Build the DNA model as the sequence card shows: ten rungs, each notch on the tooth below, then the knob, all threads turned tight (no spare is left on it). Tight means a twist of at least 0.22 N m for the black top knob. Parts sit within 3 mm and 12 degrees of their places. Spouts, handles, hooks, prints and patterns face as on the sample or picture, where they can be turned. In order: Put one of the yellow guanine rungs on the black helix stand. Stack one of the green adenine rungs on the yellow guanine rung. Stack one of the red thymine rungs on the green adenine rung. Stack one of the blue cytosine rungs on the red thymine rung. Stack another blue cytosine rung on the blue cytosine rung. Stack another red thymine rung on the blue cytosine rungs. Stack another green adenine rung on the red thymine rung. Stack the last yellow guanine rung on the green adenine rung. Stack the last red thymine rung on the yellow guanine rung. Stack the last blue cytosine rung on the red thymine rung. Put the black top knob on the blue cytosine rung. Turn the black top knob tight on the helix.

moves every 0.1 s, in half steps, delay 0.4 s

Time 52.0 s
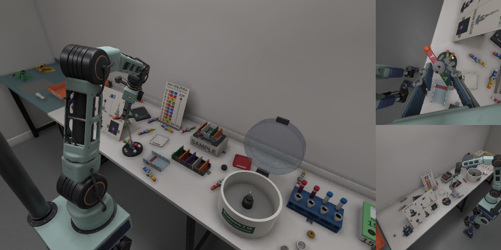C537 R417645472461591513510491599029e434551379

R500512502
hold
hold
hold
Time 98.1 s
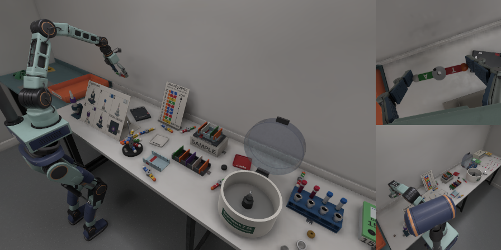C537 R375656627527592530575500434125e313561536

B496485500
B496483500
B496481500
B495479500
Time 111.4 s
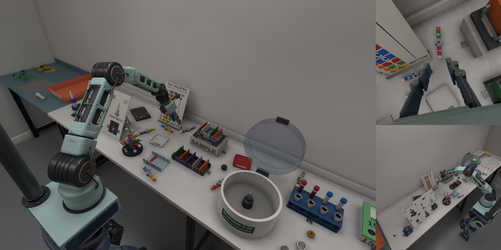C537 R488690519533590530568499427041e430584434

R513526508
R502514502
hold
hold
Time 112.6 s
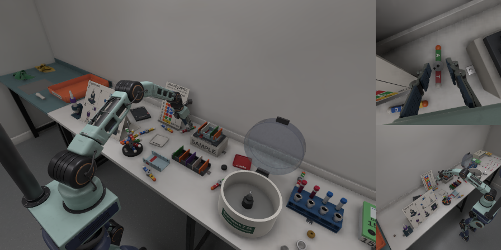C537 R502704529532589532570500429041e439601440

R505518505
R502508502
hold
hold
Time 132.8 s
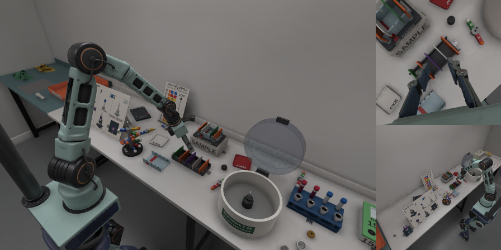C537 R508680442540590516537500407047e426554401

R582544452506494487500
R580546453506496489500
R570548462503498492500
R554546471503498494500
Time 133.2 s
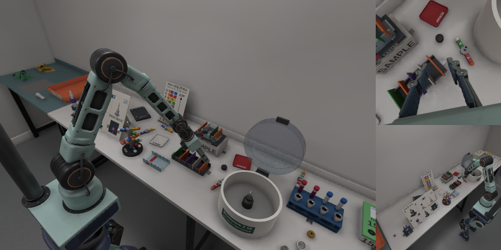C537 R529689429549584522541500409047e444559393

R534536482
R516526491
R504514499
hold
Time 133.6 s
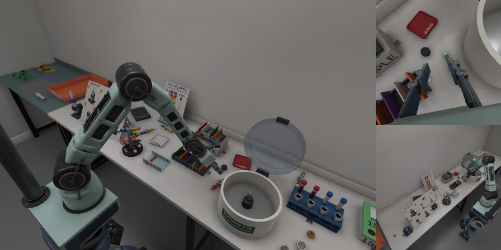C537 R543699422553581525543500410047e462567384

hold
hold
R499502492500502500500
R499508484
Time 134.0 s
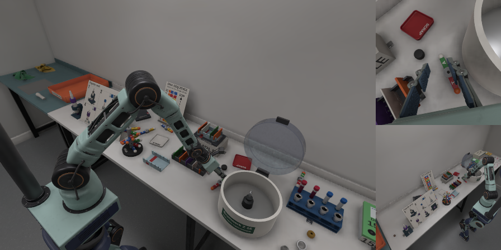C537 R544702421553581525543500410047e465570382

R500518476500504500500
R499528473
R499536482
R499540494
R500534500
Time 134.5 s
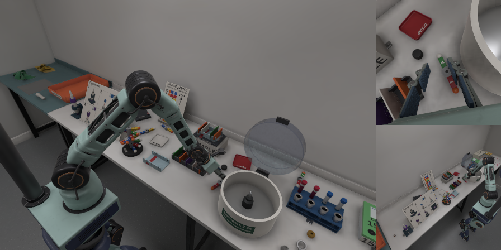C537 R544703419554581525542500409047e466571381

R500520500
R500508500
hold
hold
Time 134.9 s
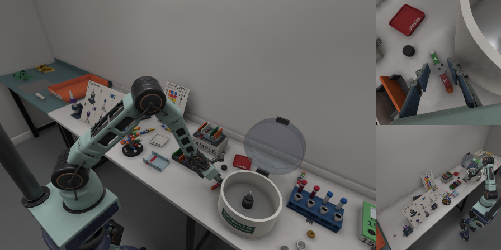C537 R544711416554581524541500409047e471576381

R500500500500500500472
hold
hold
hold
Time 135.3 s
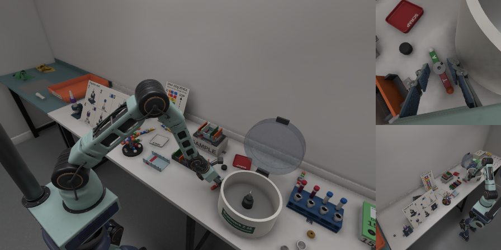C537 R544712416554581524541500409047e472577381

hold
hold
hold
hold
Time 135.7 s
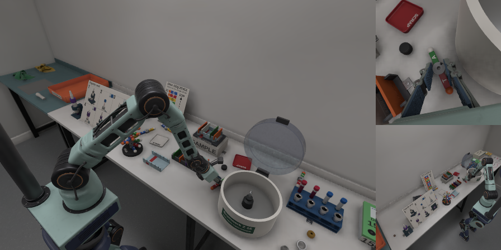C537 R544712416554581524541500409029e472577381

R498490500
R495476503
R484454511500498500500
R472440519500492502500
R463436526500480500500
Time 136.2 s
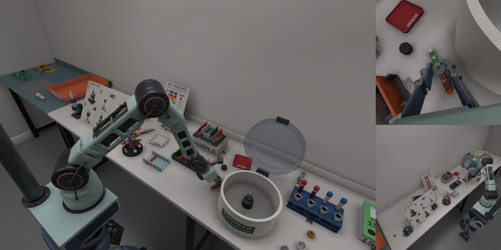C537 R544712416554581524541500409028e471576381

R456438531500468500500
R456448529500462500500
R461458527500460502500
R463464526502460502500
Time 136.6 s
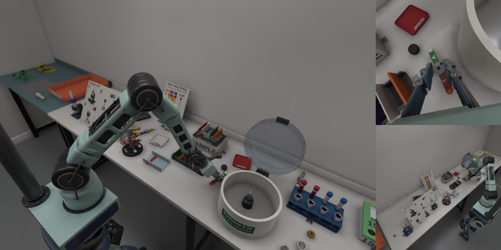C537 R538700420552581527547500412028e463567379

R463462524502462500500
R461462524502462500500
R461464525502462500500
R463466526502462500500
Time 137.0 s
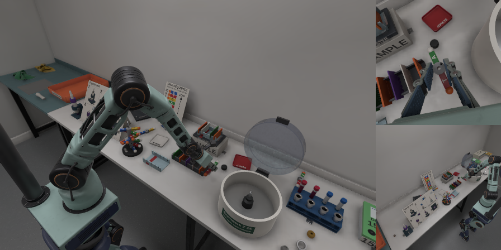C537 R530691425543582538567499426028e460563363

R461466525502460500500
R459466525502462500500
R459466525502462500500
R457466525502462500500
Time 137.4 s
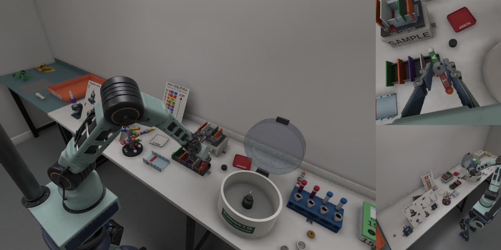C537 R522683430531582549585499447028e460565346

R459468523502462500500
R457468525502462500500
R457470525500462500500
R457470523500462500500
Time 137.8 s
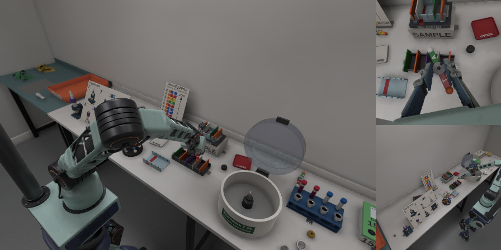C537 R513676435516581556596499473028e462571333

R455472522500462500500
R455472524500462502500
R455472524500464502500
R455472524502464500500
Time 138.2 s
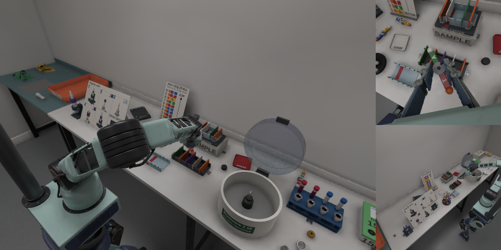C537 R502668441498581558600499505028e465578327

R455472522502462500500
R455472522500462500500
R455474522500464500500
R451474524500464500500
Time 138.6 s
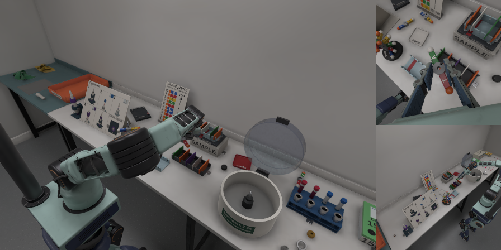C537 R493662445483581556596500529028e470583329

R453474522500464502500
R453474522500462502500
R453476522500462500500
R453478522500462500500
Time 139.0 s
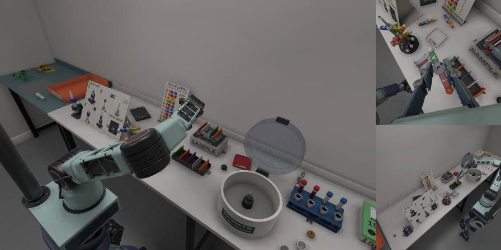C537 R483656450469581549584499555028e475586335

R453478522500464500500
R451478522500464500500
R451478522500464500500
R451480524500462500500
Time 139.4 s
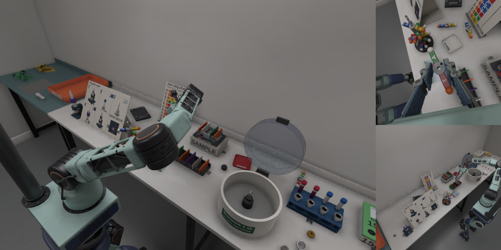C537 R473651455456581538565500576028e480589345

R451482524500462500500
R449482523500462500500
R449482523500464500500
R451486524500464500500
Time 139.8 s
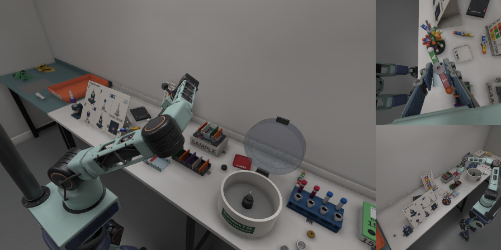C537 R462646460447581524541500591028e483590358

R451488524500464500500
R451490526500462502500e494518580
R449492525500462500500e489518581
R451496526500464500500
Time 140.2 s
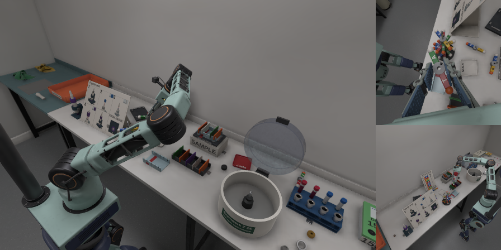C537 R451642465443582509514500599028e483591373

R451498526500464500500
R450504528500464500500
R450508528500464500500
R452514530500464500500
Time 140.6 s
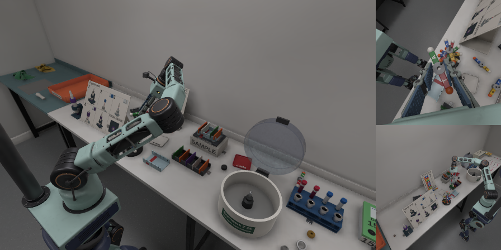C537 R441640470443581492485500599028e480594390

R450522532500464500500
R451534534500470500500
R460544531502478500500
R474540520502488500500
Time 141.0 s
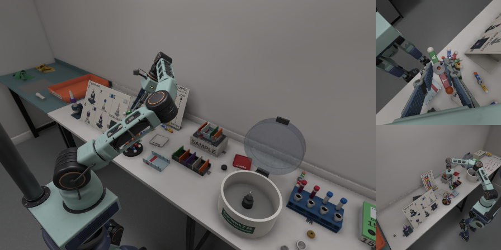C537 R430641476447581476459500591028e473597408

R488528508502496500500
R498514502
hold
hold
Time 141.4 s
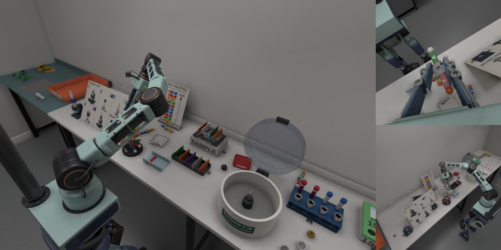C537 R420649483453581465441500581028e466603421

hold
R497506491500502498500
R497512483e517506483
R498518479500504500500
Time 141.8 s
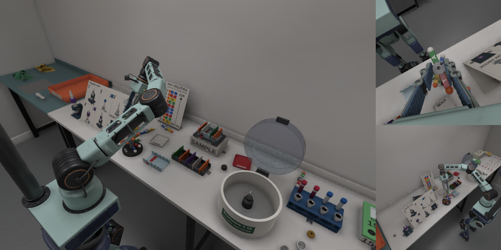C537 R420652483453581465440500580028e467603421

R499522484
R499522492
R500518498
R500516500
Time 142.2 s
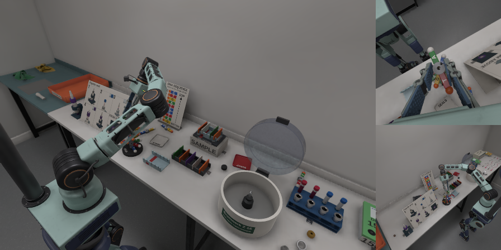C537 R419654481453582466442500581028e470604418

R500514500
hold
hold
hold
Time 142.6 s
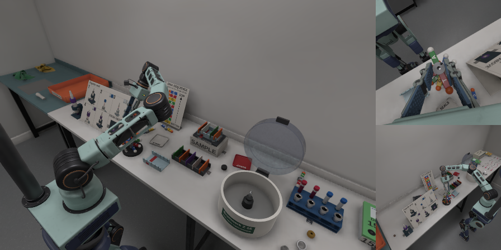C537 R419658479453581466442500582028e471606417

R500506498
R500516498
R500532500
R500542500
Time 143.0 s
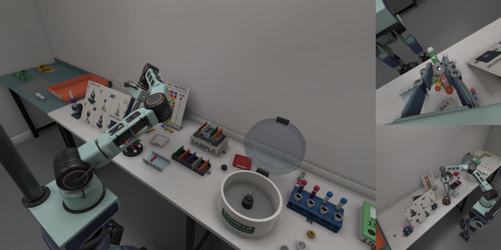C537 R419659479453581467442500582028e471606417

R500540498
R500530498
R500520498
R500514498
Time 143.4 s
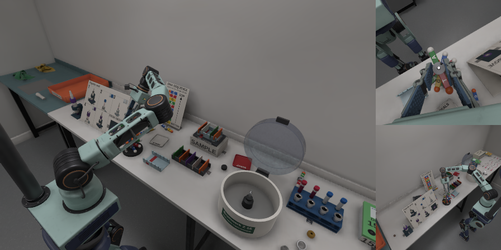C537 R419665479453581466442500582028e472608417

hold
hold
R500502498500500500518
hold
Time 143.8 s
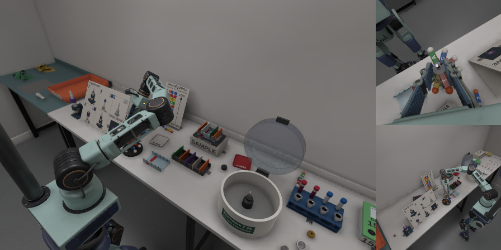C537 R419670479453581467442500582028e473611417

hold
hold
hold
hold
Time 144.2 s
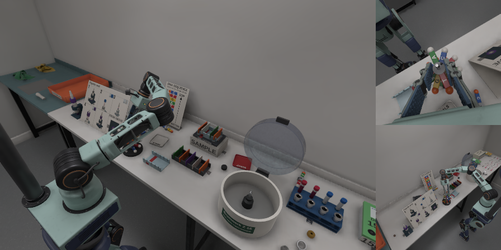C537 R419671479453581467442500582038e473611417

R503488505
R510478510
R528472523503500496500
R547474541505500493500
R558488561511500484500e472496532
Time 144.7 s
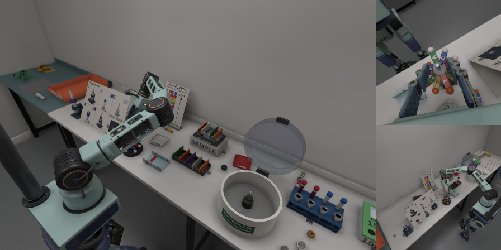C537 R419670480452581467442500582047e473610417

R559510580516502477500
R545538587519502471500
R531560589520502469500
R515572584522500469500
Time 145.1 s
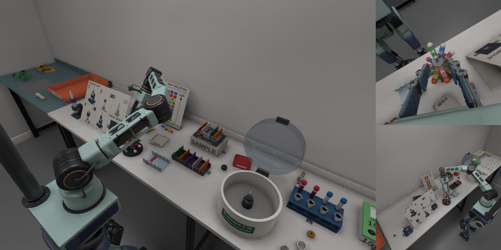C537 R427665486456584469443500582047e469608421

R506580578522500469500
R497586573522502469500
R494588568522502469500e475522526
R492582557519500475500e477528524
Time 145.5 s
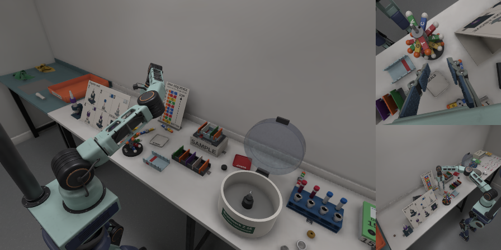C537 R435674504474595481444500583047e460610430

R490572547513500484500
R492552531508500491500
R495536515505500497500
R499514506
